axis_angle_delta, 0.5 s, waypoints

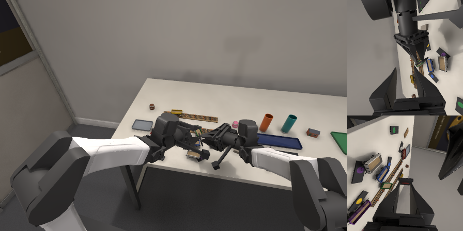R 553 37 137, 48 81 -33, 5 35 94, 26. L 506 56 217, 85 -34 -41, -43 0 -90, 44. Camera 35 23 714, 72 20 -66, 27 -96 0

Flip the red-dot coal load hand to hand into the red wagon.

right position: 0.2 -5.1 2.8; rotation: 0.67 0.68 -0.29 25.2; gripper: 2.2
left position: -2.0 -3.9 -0.4; rotation: 0.05 0.03 -1.00 5.3; gripper: 4.4
